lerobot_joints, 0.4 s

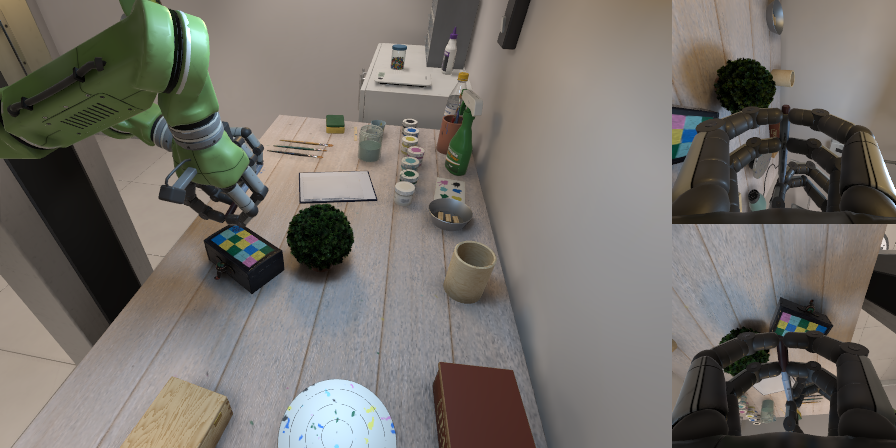R joints -5 -20 32 102 135 146 -43, 387 -118 196, 1 22 -98, -99 10 1, 3, tips 19 -12 129, 18 7 130, -18 9 130, -18 -11 130. L joints -69 -33 25 95 -45 -82 -71, 395 -10 208, 93 0 -36, 36 0 93, 4, tips 18 11 130, 18 -9 130, -18 -10 130, -18 10 130. Torso joints 829. Camera 619 -521 533, -13 77 -63, 98 18 2
{"right_j1.pos": -4.6, "right_j2.pos": -20.3, "right_j3.pos": 32.2, "right_j4.pos": 102.1, "right_j5.pos": 134.7, "right_j6.pos": 146.3, "right_j7.pos": -42.8, "right_grip.pos": 2, "right_thumb_x.pos": 18.8, "right_thumb_y.pos": -11.8, "right_thumb_z.pos": 128.6, "right_index_x.pos": 18.4, "right_index_y.pos": 7.0, "right_index_z.pos": 129.5, "right_middle_x.pos": -18.4, "right_middle_y.pos": 9.2, "right_middle_z.pos": 129.9, "right_ring_x.pos": -18.4, "right_ring_y.pos": -10.5, "right_ring_z.pos": 130.1, "left_j1.pos": -68.9, "left_j2.pos": -32.9, "left_j3.pos": 24.6, "left_j4.pos": 95.1, "left_j5.pos": -45.1, "left_j6.pos": -82.0, "left_j7.pos": -71.2, "left_grip.pos": 3, "left_thumb_x.pos": 18.4, "left_thumb_y.pos": 10.9, "left_thumb_z.pos": 129.5, "left_index_x.pos": 18.4, "left_index_y.pos": -9.2, "left_index_z.pos": 129.5, "left_middle_x.pos": -18.4, "left_middle_y.pos": -10.0, "left_middle_z.pos": 129.9, "left_ring_x.pos": -18.4, "left_ring_y.pos": 10.5, "left_ring_z.pos": 130.1, "t1.pos": 829.0}

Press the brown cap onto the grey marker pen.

{"right_j1.pos": -5.1, "right_j2.pos": -20.3, "right_j3.pos": 33.7, "right_j4.pos": 101.5, "right_j5.pos": 133.2, "right_j6.pos": 148.0, "right_j7.pos": -43.8, "right_grip.pos": 0, "right_thumb_x.pos": 18.7, "right_thumb_y.pos": -4.8, "right_thumb_z.pos": 124.7, "right_index_x.pos": 18.4, "right_index_y.pos": -5.9, "right_index_z.pos": 120.7, "right_middle_x.pos": -18.4, "right_middle_y.pos": -5.9, "right_middle_z.pos": 120.7, "right_ring_x.pos": -18.4, "right_ring_y.pos": 4.5, "right_ring_z.pos": 120.2, "left_j1.pos": -68.9, "left_j2.pos": -32.9, "left_j3.pos": 24.6, "left_j4.pos": 95.2, "left_j5.pos": -45.1, "left_j6.pos": -82.0, "left_j7.pos": -71.1, "left_grip.pos": 0, "left_thumb_x.pos": 18.4, "left_thumb_y.pos": 3.7, "left_thumb_z.pos": 125.0, "left_index_x.pos": 18.4, "left_index_y.pos": 4.7, "left_index_z.pos": 120.6, "left_middle_x.pos": -18.4, "left_middle_y.pos": 3.7, "left_middle_z.pos": 121.1, "left_ring_x.pos": -18.4, "left_ring_y.pos": -4.3, "left_ring_z.pos": 120.9, "t1.pos": 829.0}
